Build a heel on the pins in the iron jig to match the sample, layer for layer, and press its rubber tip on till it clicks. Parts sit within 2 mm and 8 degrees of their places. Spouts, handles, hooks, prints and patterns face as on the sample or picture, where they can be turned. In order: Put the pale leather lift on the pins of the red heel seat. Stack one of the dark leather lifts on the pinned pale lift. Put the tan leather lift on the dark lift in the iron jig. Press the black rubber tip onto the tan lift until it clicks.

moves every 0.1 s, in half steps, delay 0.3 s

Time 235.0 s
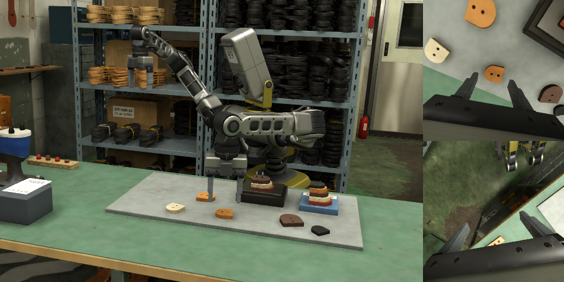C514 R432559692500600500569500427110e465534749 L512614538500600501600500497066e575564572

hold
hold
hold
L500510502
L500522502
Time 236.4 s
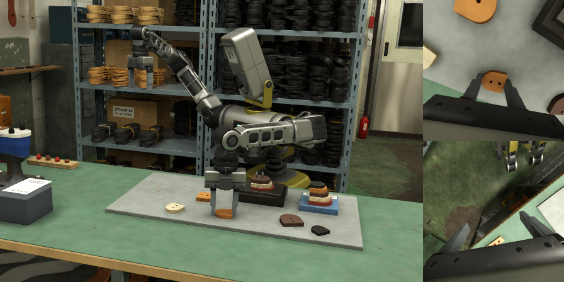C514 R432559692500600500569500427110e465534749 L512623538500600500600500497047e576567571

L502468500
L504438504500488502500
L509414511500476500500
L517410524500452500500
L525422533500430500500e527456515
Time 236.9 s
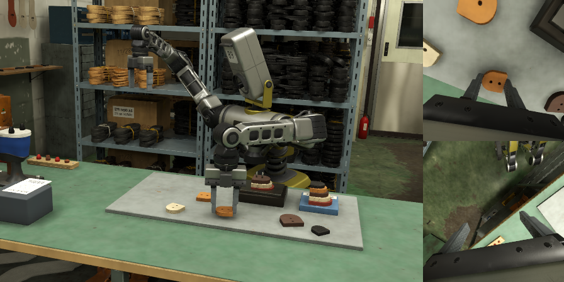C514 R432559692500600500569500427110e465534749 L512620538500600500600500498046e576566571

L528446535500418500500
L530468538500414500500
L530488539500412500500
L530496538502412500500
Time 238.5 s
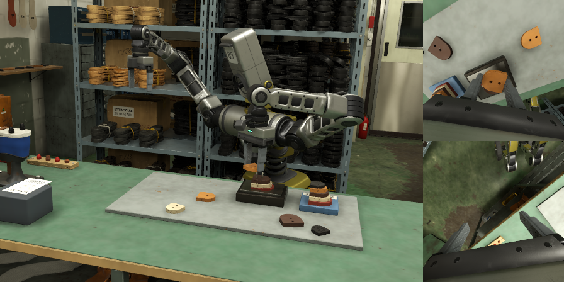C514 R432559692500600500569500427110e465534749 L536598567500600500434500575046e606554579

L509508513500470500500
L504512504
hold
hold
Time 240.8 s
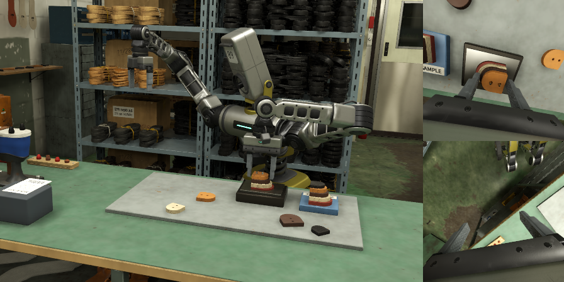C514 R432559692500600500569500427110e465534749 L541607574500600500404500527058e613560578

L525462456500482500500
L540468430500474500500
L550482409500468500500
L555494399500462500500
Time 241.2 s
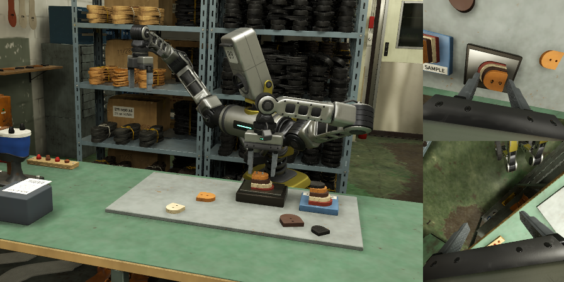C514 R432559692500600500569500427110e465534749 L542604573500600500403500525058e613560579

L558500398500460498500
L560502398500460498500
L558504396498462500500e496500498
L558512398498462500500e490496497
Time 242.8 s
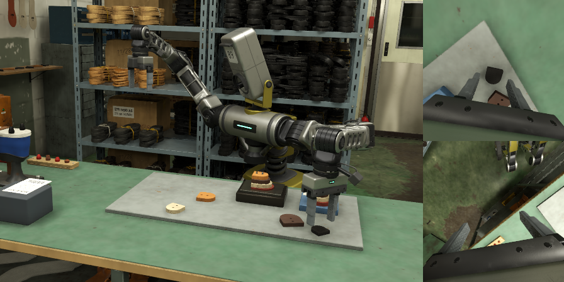C514 R432559692500600500569500427110e465534749 L574617516500600500412500453058e614572575

hold
L500512498
L502522496500502500500
L502526496
L500524498
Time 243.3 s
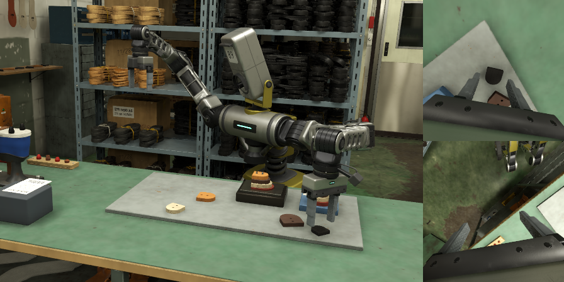C514 R432559692500600500569500427110e465534749 L574618516500600500412500453058e614572575

L500516500
L500506500500500500460
L500502500500500500460
L500500500500500500460
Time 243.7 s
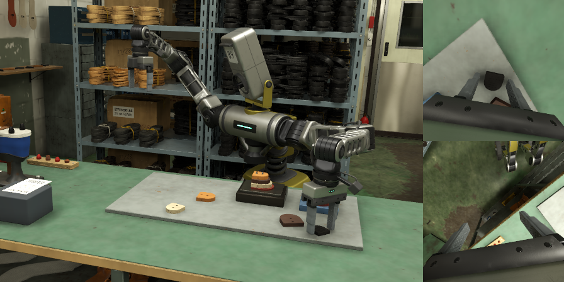C514 R432559692500600500569500427110e465534749 L574623515500600500412500453058e615574575

L500500500500500500490
L500498500500500500490
L498486500500500500490
L498470502500502500500
L495442508500508500500
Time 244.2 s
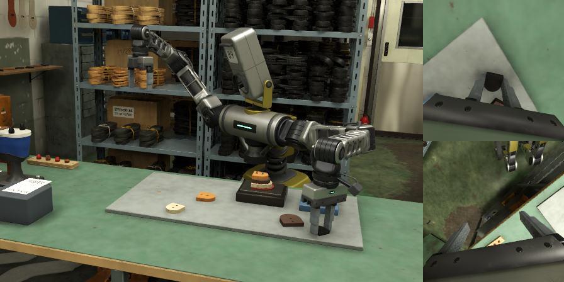C514 R432559692500600500569500427110e465534749 L574623515500600500412500453035e615574575

L490418515500518500500
L480410534500538500500
L470418553500558500500
L463440566500574500500e511482511
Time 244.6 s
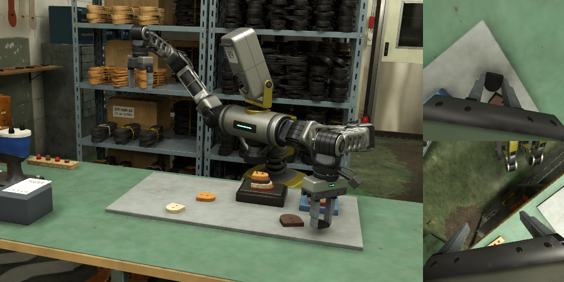C514 R432559692500600500569500427110e465534749 L574617516500600500410500456035e614572575

L458466572500580500500e511488509
L456486574500582500500e511498505
L455498576502584500500e508502503
L455500576502584500500
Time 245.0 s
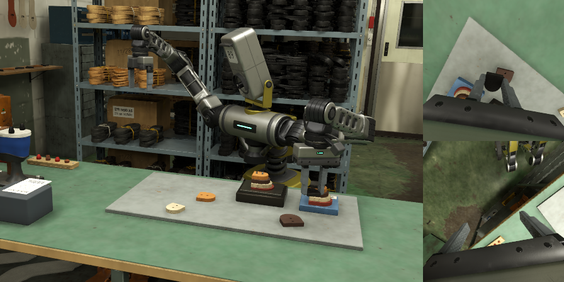C514 R432559692500600500569500427110e465534749 L568599526500600500400500495035e615567577

L456502574502584500500
L456502574502584500500
L455500576500584500500
L455500576500584500500e488486499
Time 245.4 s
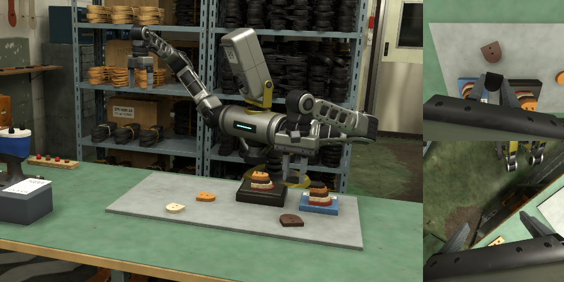C514 R432559692500600500569500427110e465534749 L558598542500600500416500555035e617567578

L458500574502582500500e484482498
L460502570502578500500
L461502566502574500500
L468504551502558500500
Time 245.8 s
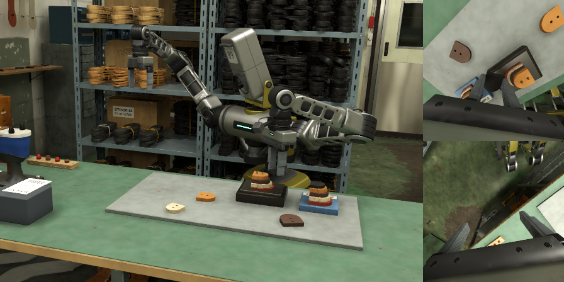C514 R432559692500600500569500427110e465534749 L550598557500600499458501591035e615566577

L480506534500538500500
L490510517500520500500
L495510506
L500508500
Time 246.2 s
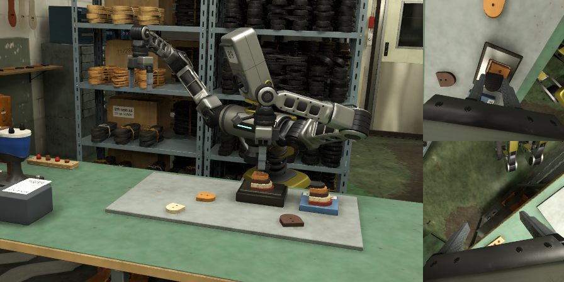C514 R432559692500600500569500427110e465534749 L541598573501600500519500598035e610563576

hold
L500500500
hold
hold
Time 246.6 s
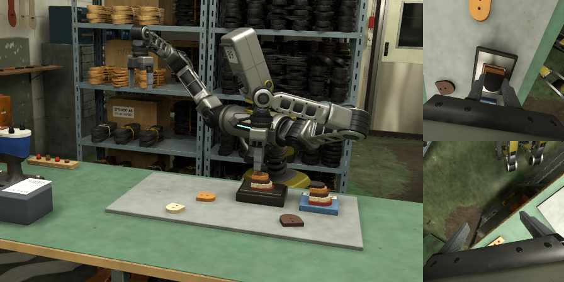C514 R432559692500600500569500427110e465534749 L539600575500600500527500596036e609563576

hold
L500508500
L500514500
L502518500
L500518500
L500518500
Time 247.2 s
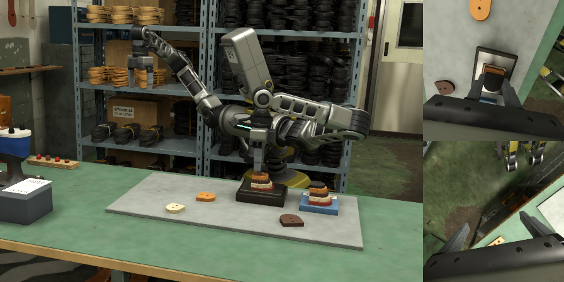C514 R432559692500600500569500427110e465534749 L539601575500600500527500596038e609563576

L500522500
L500528500
L500532500502500500500
L500532500
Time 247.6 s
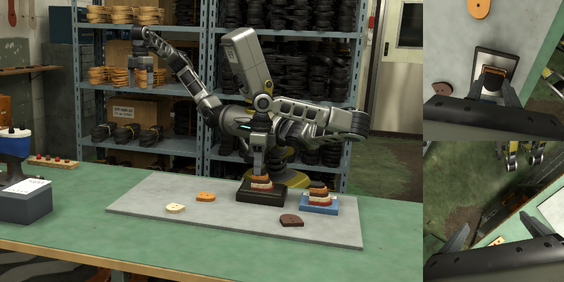C514 R432559693500600500569500427110e465534749 L539604575500600499527501596038e610565575

hold
hold
L500520500e502498502
L500508500
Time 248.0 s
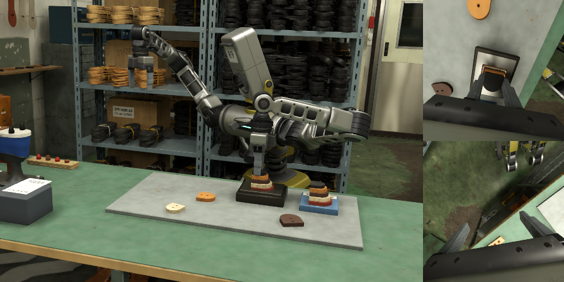C514 R432559693500600500569500427110e465534749 L539604575499600499527501596038e610565575

L500500500
L500494500
hold
L500494500
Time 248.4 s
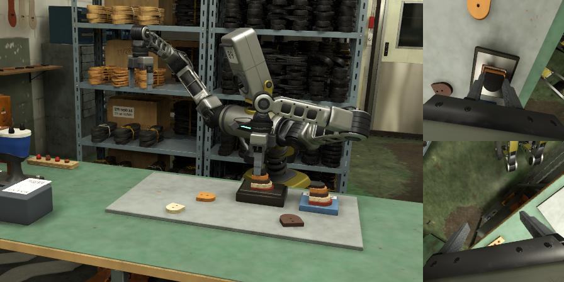C514 R432559693500600500569500427110e465534749 L539604575500600500527500596038e610564576

hold
hold
hold
L500504500
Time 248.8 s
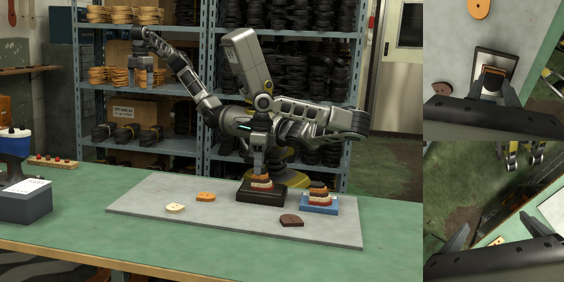C514 R432559692500600500569500427110e465534749 L539603575500600500527500596038e610564576

L500510500
hold
L500504500500500500522
hold
L500502500
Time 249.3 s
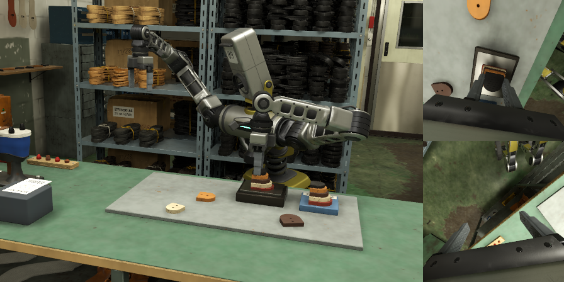C514 R432559692500600500569500427110e465534749 L539604575500600500527500596038e610564576

hold
L500498500
L500490500
L500476500
L500456500
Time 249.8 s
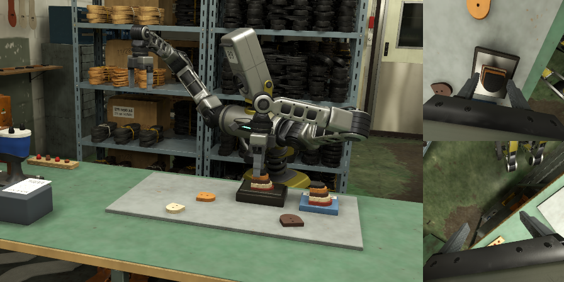C514 R432559692500600500569500427110e465534749 L539604575500600500527500596060e610564576

L500438500
L500428500
L500430500
L500448500e489472509
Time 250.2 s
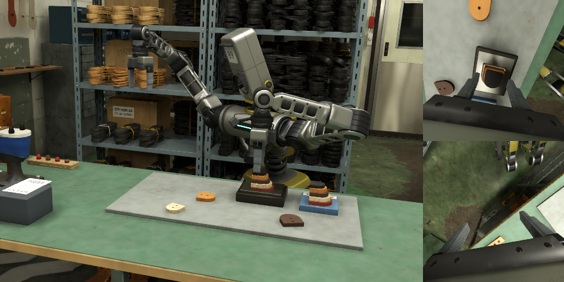C514 R432559692500600500569500427110e465534749 L539599575500600500527500596060e609562576

L500468502
L500486500
hold
hold
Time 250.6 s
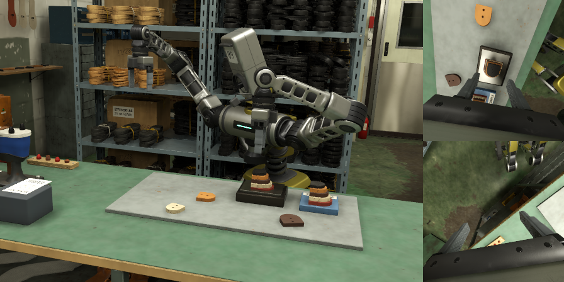C514 R432559692500600500569500427110e465534749 L539585575500600500527500596060e606557578

hold
hold
hold
hold
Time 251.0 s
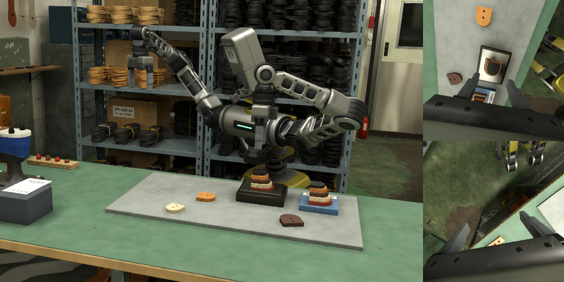C514 R432559692500600500569500427110e465534749 L539583575500600500527500596060e606556578

hold
hold
hold
hold
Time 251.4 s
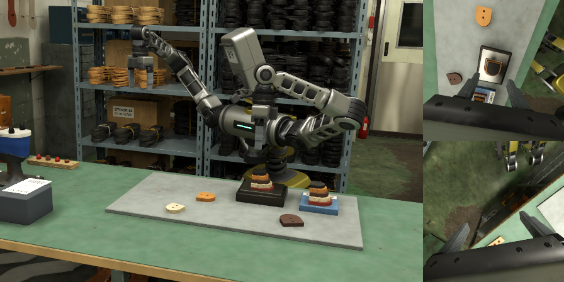C514 R432559692500600500569500427110e465534749 L539583575500600500527500596060e606556578

hold
hold
hold
hold
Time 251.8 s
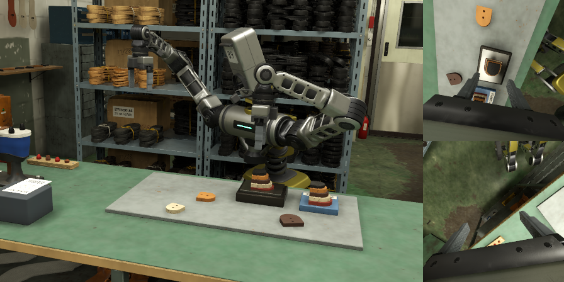C514 R432559692500600500569500427110e465534749 L539583575500600500527500596060e606556578

done
